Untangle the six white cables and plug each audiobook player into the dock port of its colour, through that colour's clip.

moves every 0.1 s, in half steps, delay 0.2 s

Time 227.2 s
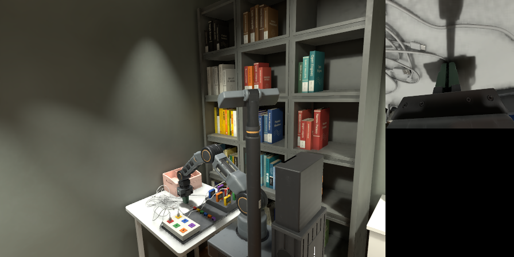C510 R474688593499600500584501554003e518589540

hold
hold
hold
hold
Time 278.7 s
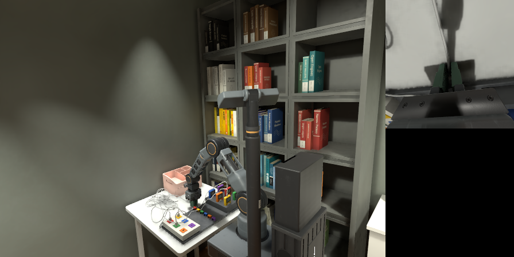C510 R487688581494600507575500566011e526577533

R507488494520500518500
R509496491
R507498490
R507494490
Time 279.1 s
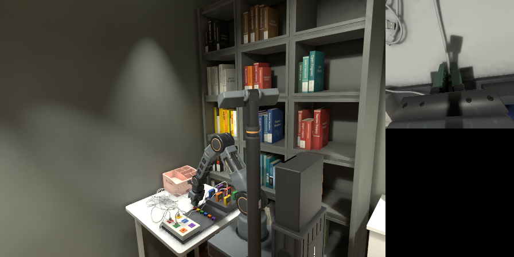C510 R489685580478594525575500566011e531571527

R510492489494500495500
R510494487489500490500
R510498487483500485500
R511500485480500482500
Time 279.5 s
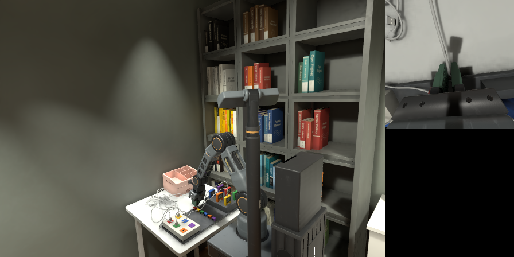C510 R490684578480595523575500566011e533569525

R513502486478500481500
R512504488478500481500
R510506487478500481500
R510504489481498484500
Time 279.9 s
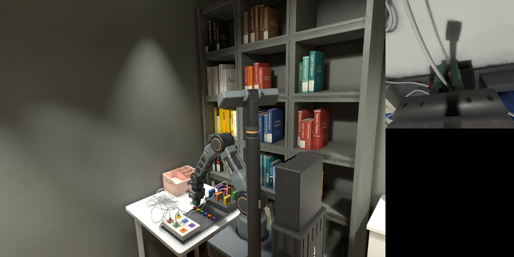C510 R492683576491599511575500566011e532570526

R509504491487500490500
hold
R505502494
hold
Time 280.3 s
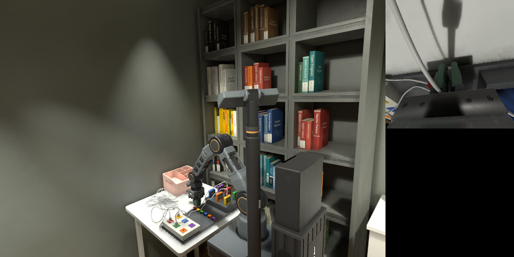C510 R493684575499600501576500566011e530572529

hold
hold
R502502496498500499490
R500502500
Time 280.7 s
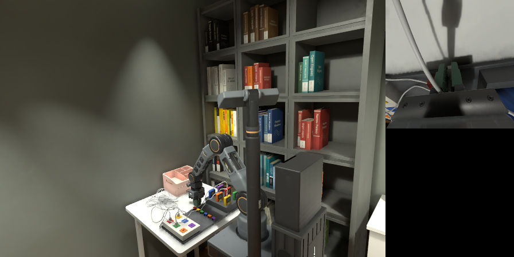C510 R493684575500600500575500566011e530572529

R489496515
R477492527
R480492524
hold
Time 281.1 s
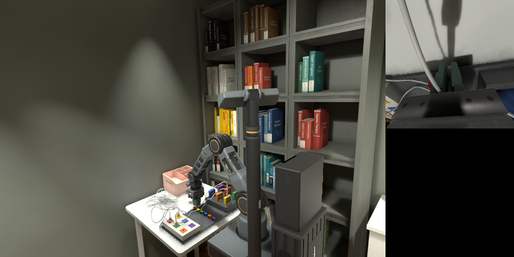C510 R492683576500600500575500566010e529573529

hold
hold
hold
hold
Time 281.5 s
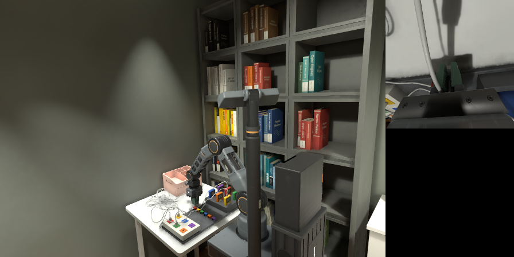C510 R490683578500600500575500566010e528574530

R500506500500500500509
R500512500
R500516500
R500514500
R500510500
hold
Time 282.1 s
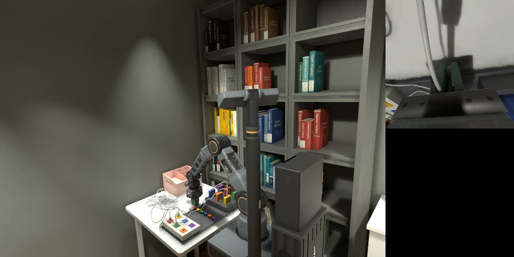C510 R490685578500600500575500566011e528575531

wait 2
R500500500500500500490
R500498500
R500482500
R500462500
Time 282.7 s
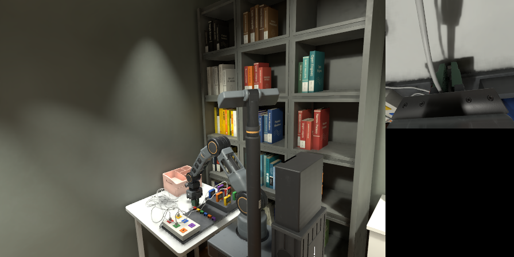C510 R490686578500600500575500566011e527576532

R500452500
R500456500
R500472500
hold
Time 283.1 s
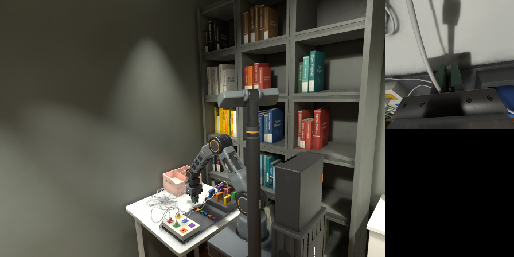C510 R490679578500600500575500566010e529573529

hold
hold
hold
R506468492
R512440479
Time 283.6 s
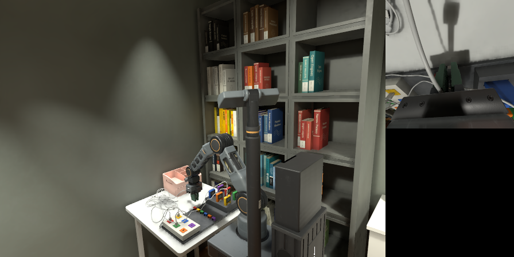C510 R490676578500600500575500566010e530572528

R518444456
R521476435
R523498418
R524506410
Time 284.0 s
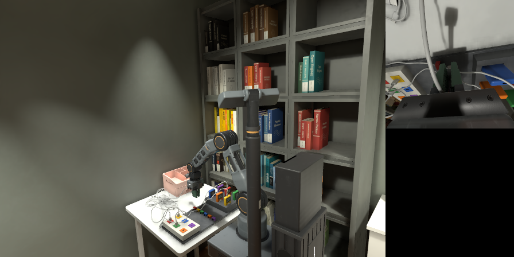C510 R493667570500600500575500566010e536565519

R525510412
R525514421
R528524436
R527532455
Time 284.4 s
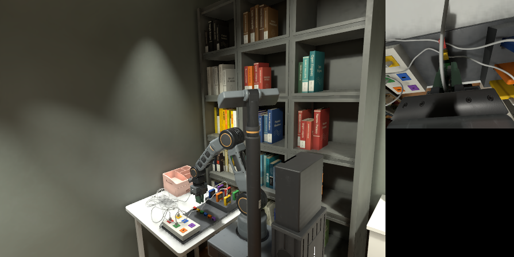C510 R498669554500600500575500566010e541561511

R517522477
hold
R500500500
hold
